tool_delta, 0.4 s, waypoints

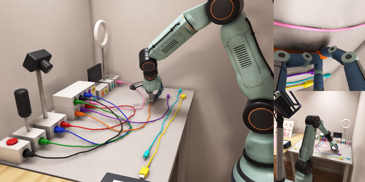R 77 429 1093, 14 84 53, 21 -55 81, 5, tips 0 -7 132, 12 4 146, -11 4 146. Base. Camera 446, -1 35 94, 100 2 0

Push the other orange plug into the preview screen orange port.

R518518456502512481495t500503499i481492488m519492488 B500500500
